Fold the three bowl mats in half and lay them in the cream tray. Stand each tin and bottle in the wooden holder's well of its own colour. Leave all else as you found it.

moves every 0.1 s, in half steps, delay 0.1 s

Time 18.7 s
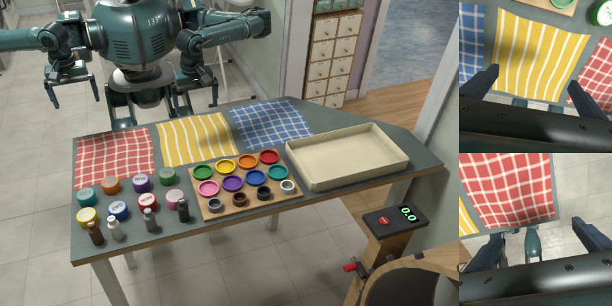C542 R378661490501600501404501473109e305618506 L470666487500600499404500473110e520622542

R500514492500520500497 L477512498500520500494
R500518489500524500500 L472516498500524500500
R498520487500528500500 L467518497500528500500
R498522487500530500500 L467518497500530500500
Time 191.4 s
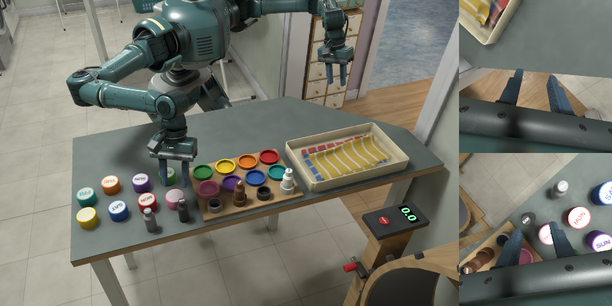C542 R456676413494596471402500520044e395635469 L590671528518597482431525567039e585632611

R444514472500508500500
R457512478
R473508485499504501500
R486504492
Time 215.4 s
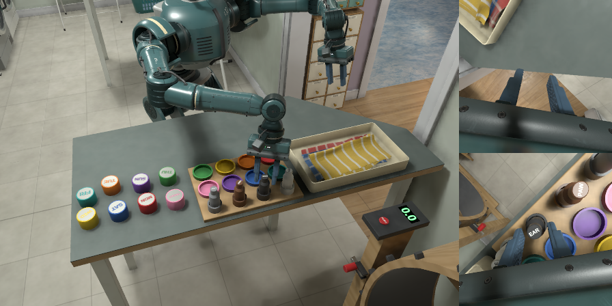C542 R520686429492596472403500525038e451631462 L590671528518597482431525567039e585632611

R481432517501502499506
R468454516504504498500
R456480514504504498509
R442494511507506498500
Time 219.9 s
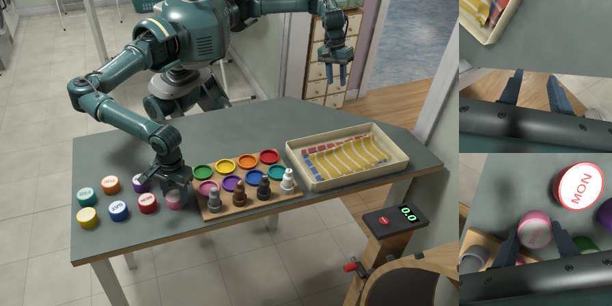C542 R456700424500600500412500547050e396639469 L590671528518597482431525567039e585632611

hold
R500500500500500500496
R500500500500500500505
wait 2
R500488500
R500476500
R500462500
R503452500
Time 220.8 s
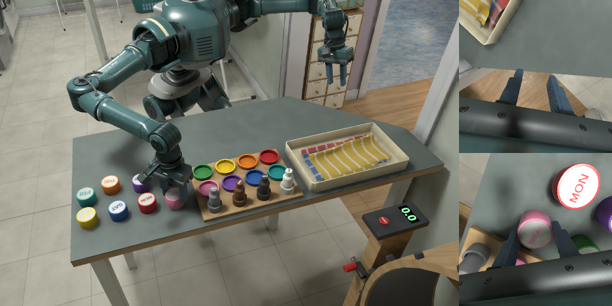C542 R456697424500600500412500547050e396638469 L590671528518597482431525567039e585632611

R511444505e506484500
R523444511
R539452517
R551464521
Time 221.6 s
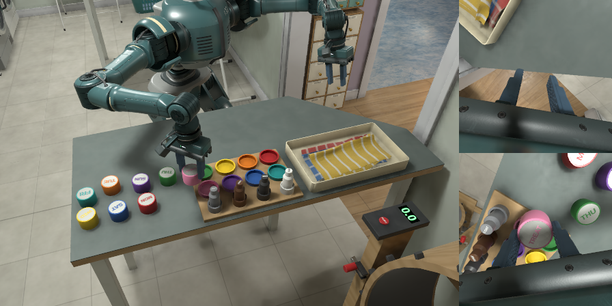C542 R472680431500600501412500547050e406634464 L590671528518597482431525567039e585632611

R536510515e524494492
R524508509e515498495
R511506505e507496498
Re500500500
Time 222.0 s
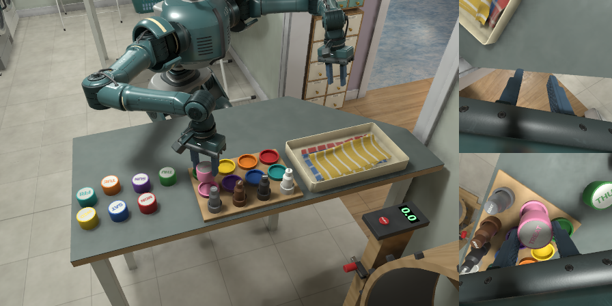C542 R479683434500600500412500547050e410633463 L590671528518597482431525567039e585632611

hold
hold
R500504500
R500508500
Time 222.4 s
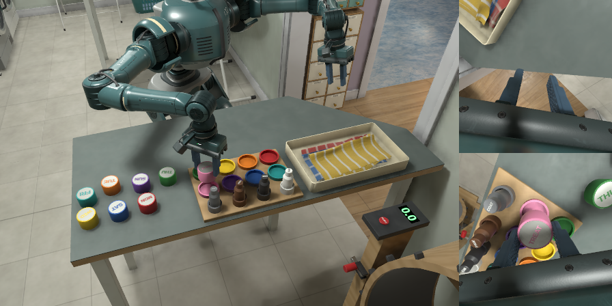C542 R479683434501600500412500547050e410633463 L590671528518597482431525567039e585632611

R500512500
R500516500
R501520499
R501524499
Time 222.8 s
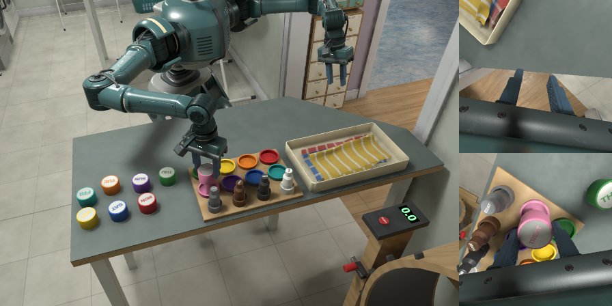C542 R480686434501600500412500547050e410634463 L590671528518597482431525567039e585632611

R503522500
R501518501
R500514500
R500508500
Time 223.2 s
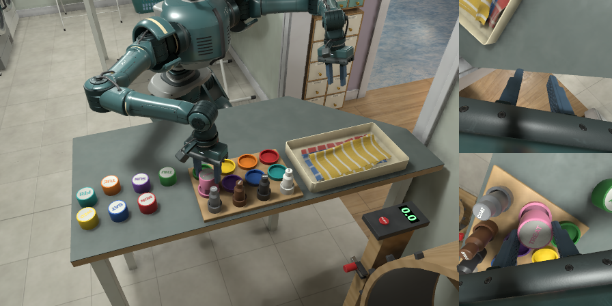C542 R480691434501600500412500547050e410635463 L590671528518597482431525567039e585632611

R500504500500500503500
hold
R500500500500500500500
hold
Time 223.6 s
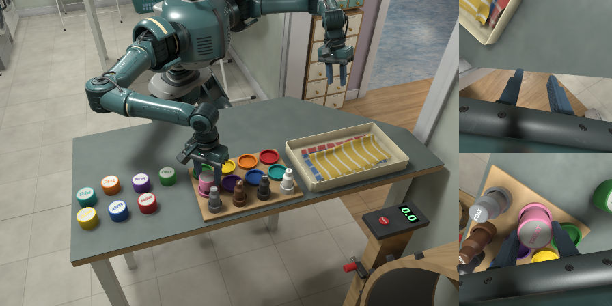C542 R480692434499600500412499547050e411636463 L590671528518597482431525567039e585632611

hold
hold
R500502500
R500506500
R500510500
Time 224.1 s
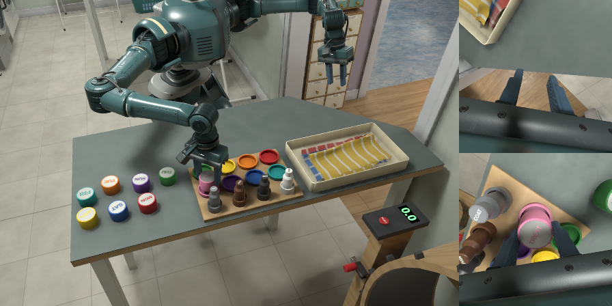C542 R480692434500600500412500547050e411636463 L590671528518597482431525567039e585632611

R500510500
R501510499
R501510499
R500510500
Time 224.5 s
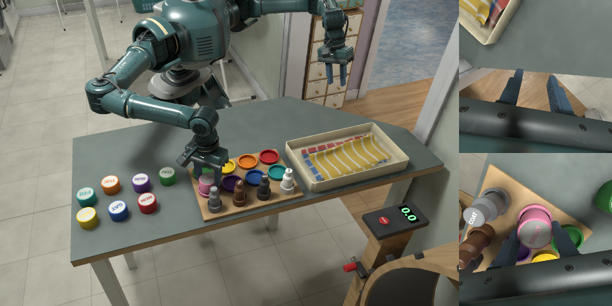C542 R480694434500600500412500547050e411636463 L590671528518597482431525567039e585632611

R500510500
R500510500
R500510500
R500510500
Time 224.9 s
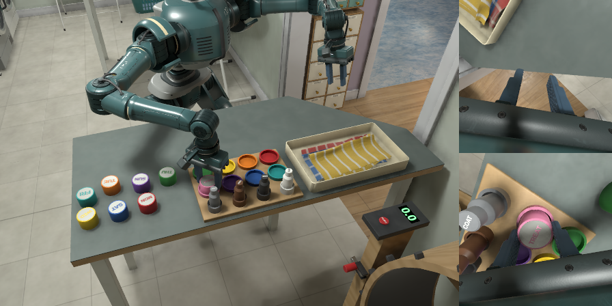C542 R480697434500600500412500547050e411637463 L590671528518597482431525567039e585632611

R500500500
hold
hold
hold
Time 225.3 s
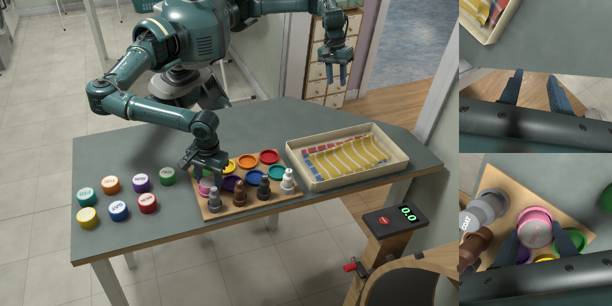C542 R480697434500600500412500547050e411637463 L590671528518597482431525567039e585632611

hold
hold
R500500500500500500510
R500500500500500500508
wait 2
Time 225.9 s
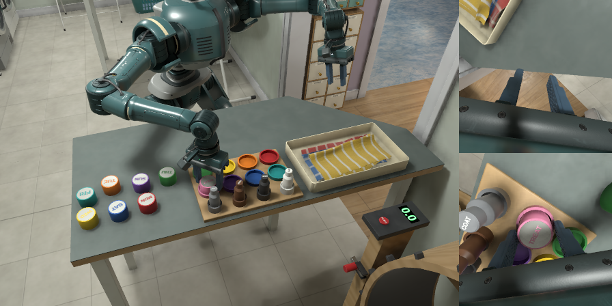C542 R480697434500600500412500547058e411637463 L590671528518597482431525567039e585632611

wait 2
R500488500
R500474500
R497460500
R489454497
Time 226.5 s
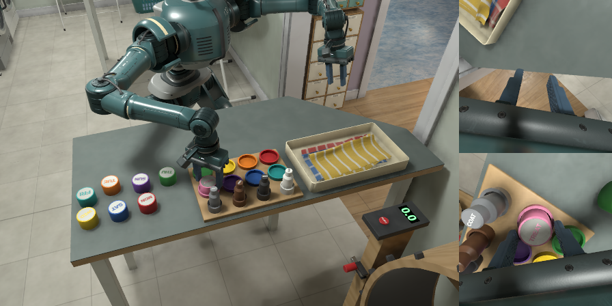C542 R480693434500600500412500547058e410636463 L590671528518597482431525567039e585632611

R472460492
R454470487500500500503
R442482483
R433492480
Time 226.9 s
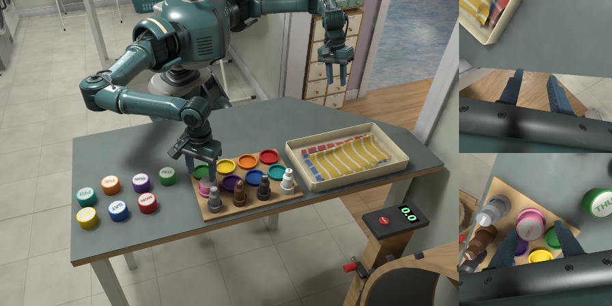C542 R472685432500600500412500547061e404635465 L590671528518597482431525567039e585632611

R430496478
R427496478
R424498478501500501500
R426500476
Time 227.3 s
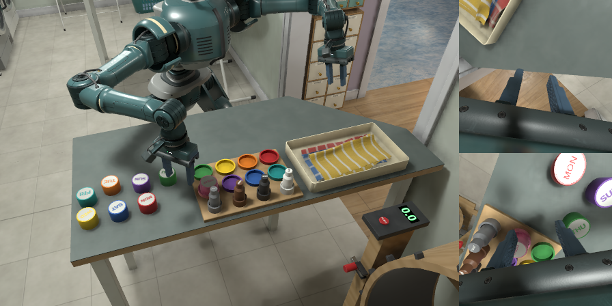C542 R457684427500600500412500547061e394636470 L590671528518597482431525567039e585632611

R427500478
R429500479
R432502479
R432506479
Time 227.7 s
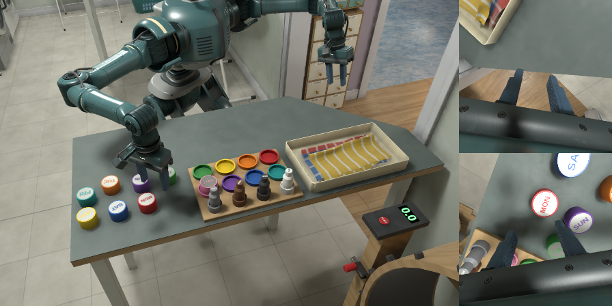C542 R441684422500600500412500547061e386638475 L590671528518597482431525567039e585632611

R430508481
R432506479
R439506480
R449508484
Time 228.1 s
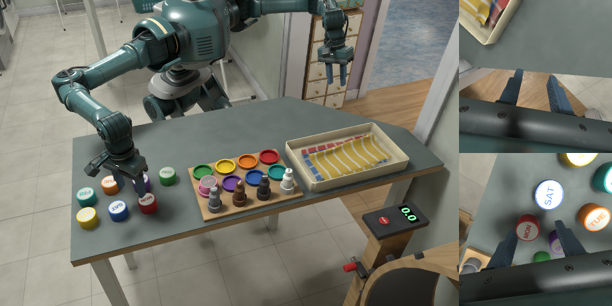C542 R425685417500600500412500547061e382638478 L590671528518597482431525567039e585632611

R459506488
R473504491
R487502496
hold
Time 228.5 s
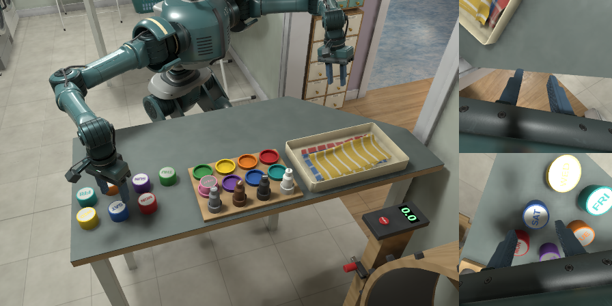C542 R417686415500600500412500547061e380638480 L590671528518597482431525567039e585632611

hold
hold
R500504500
R501510499
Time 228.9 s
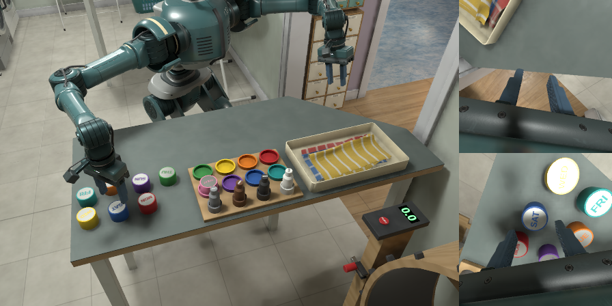C542 R417687415500600500412500547061e380639480 L590671528518597482431525567039e585632611

R501516499
R500520500
R500526500
R500528500501500499500
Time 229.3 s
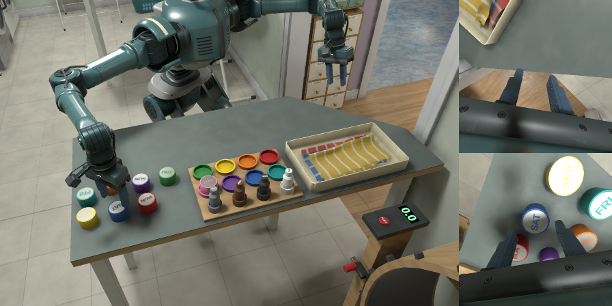C542 R417691415500600500412500547061e380639480 L590671528518597482431525567039e585632611

R500528500
R500528500
R500526500
R500522500
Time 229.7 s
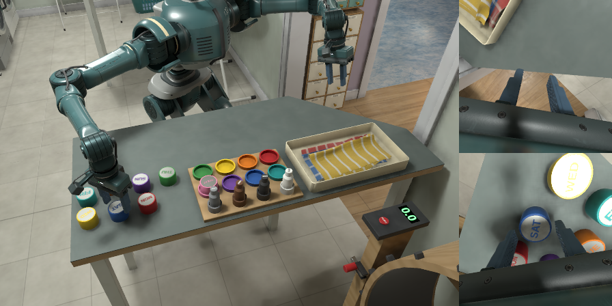C542 R417697415500600501412500547061e380639480 L590671528518597482431525567039e585632611

R500518500
R500512500
R500506500
hold
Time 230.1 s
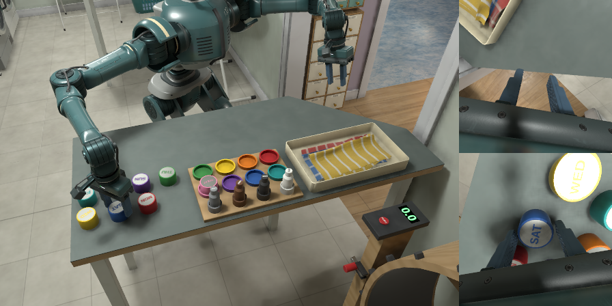C542 R417700415500600501412500547061e380639480 L590671528518597482431525567039e585632611

hold
R500500500500500500496
hold
R500500500500500500496
hold
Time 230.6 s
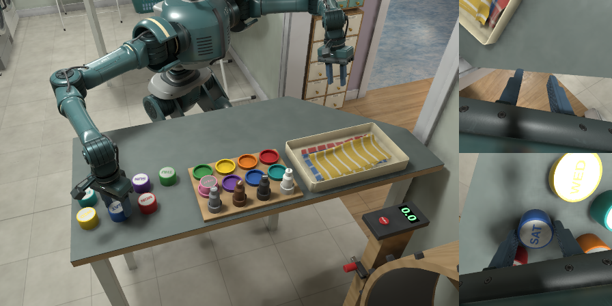C542 R417700415500600501412500547053e380639480 L590671528518597482431525567039e585632611

R500498500500500500496
hold
R500500500500500500496
hold
R500500500500500500496
R500498500500500500505
hold
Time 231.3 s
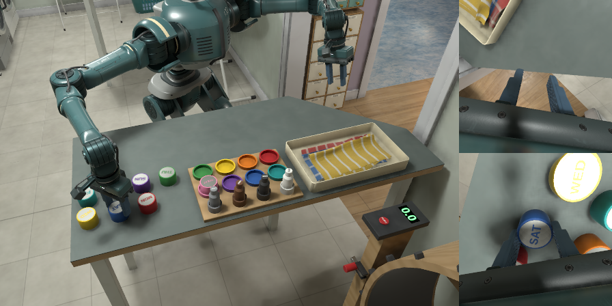C542 R417700415500600501412500547050e380639480 L590671528518597482431525567039e585632611

hold
R500500500
R500498500
R500488500
R500472500
R500458500
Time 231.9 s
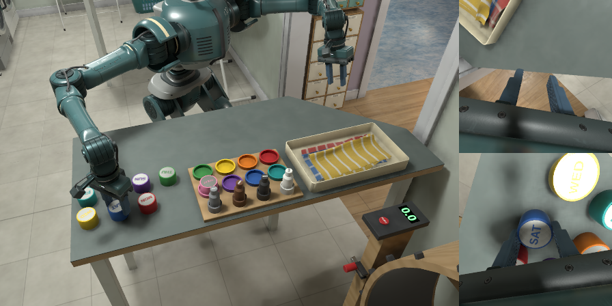C542 R417697415500600501412500547050e380639480 L590671528518597482431525567039e585632611

R503446500
R520438505
R538438512
R553458517499500501500
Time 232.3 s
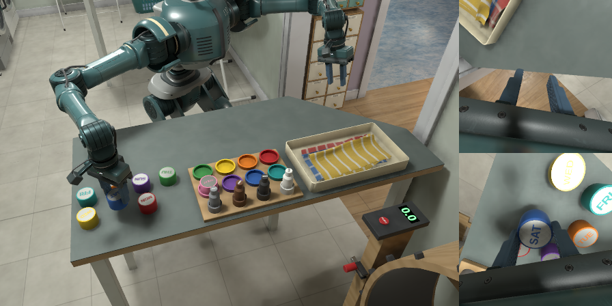C542 R422684416500600500412500547050e381638479 L590671528518597482431525567039e585632611

R561480520
R564492520
R567496520
R568496521
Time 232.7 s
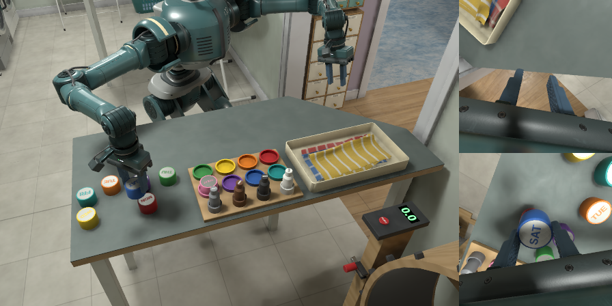C542 R436681420500600500412500547050e386638475 L590671528518597482431525567039e585632611

R571496521
R573498522e531490479 Le499500501
R574498524e535488481
R577496524499500499500e539490479
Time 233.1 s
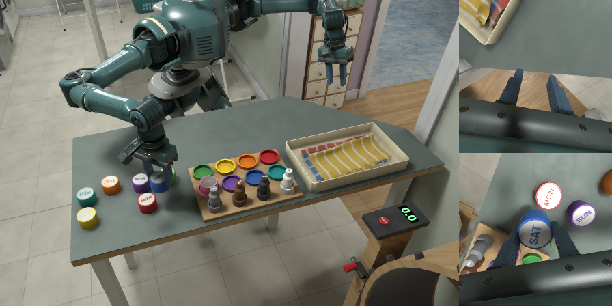C542 R452681425500600500412500547050e393636470 L590671528518597482431525567039e585632611

R578498522e543492478
R578496522
R580498523
R580500526
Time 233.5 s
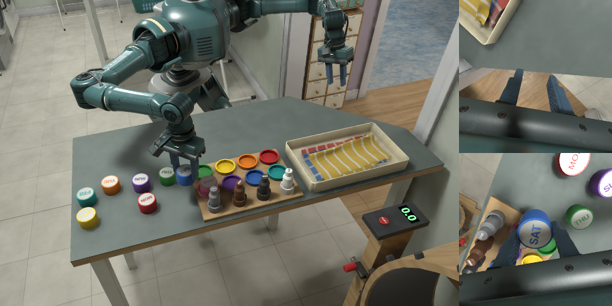C542 R470680431500600500412500547050e404634465 L590671528518597482431525567039e585633611

R580498526
R580498523
R580498523
R580500523
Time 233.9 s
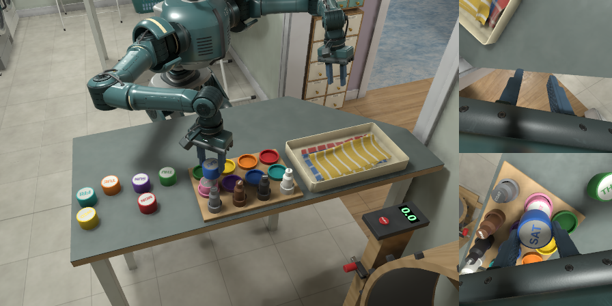C542 R488680436500600500412500547050e417633461 L590671528518597482431525567039e585633611

R578500525
R577498524e562488496
R576500522
R566506521
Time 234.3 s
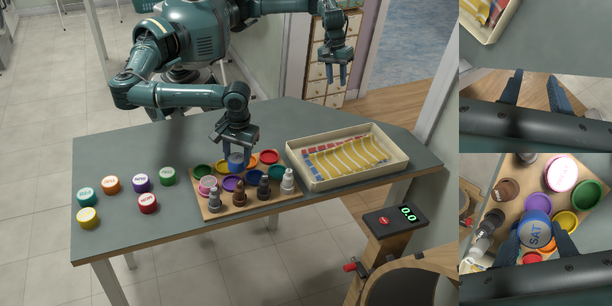C542 R505680442500600500412500547050e432631460 L590671528518597482431525567039e585633611

R554512518
R541510512499500499500
R528508508
R514504505
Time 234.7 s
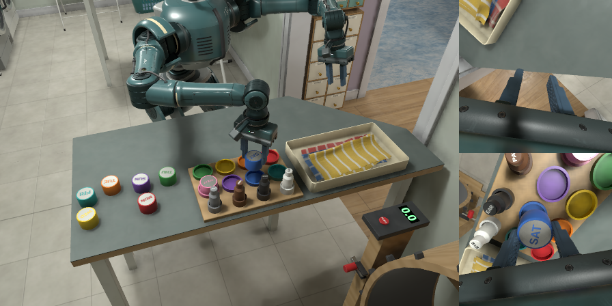C542 R515682445500600500412500547050e441632460 L590671528518597482431525567039e585633611

hold
R500500500
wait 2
R500502500
R500506500
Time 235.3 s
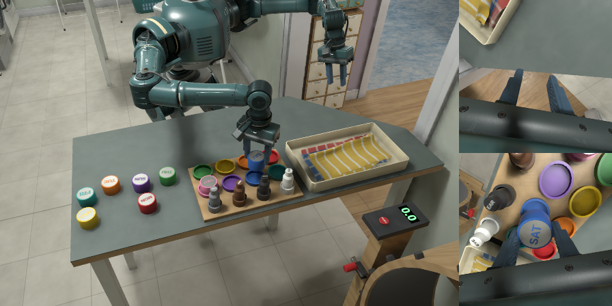C542 R515683445500600500412500547050e442632460 L590671528518597482431525567039e585633611

R500512500
R500516500
R500520500
R500522500
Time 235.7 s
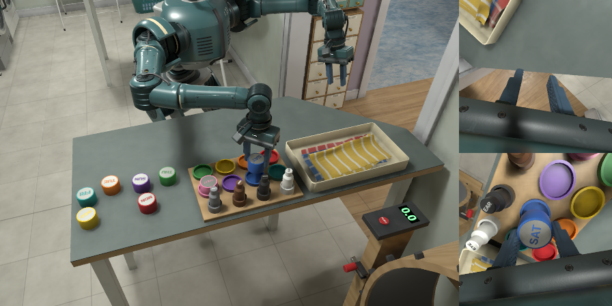C542 R515686445500600500412500547050e441633460 L590671528518597482431525567039e585633611

R499522499
R499518499
R500512500
R500508500
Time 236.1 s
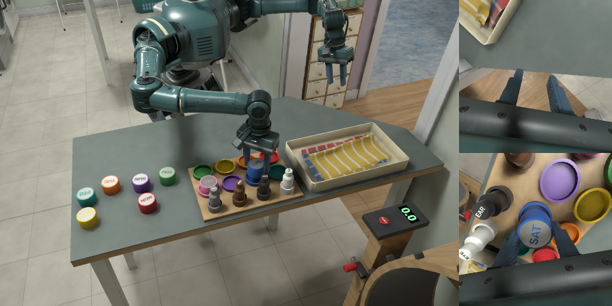C542 R515691445500600500412500547050e441635460 L590671528518597482431525567039e585633611

hold
R500502500
hold
hold
hold
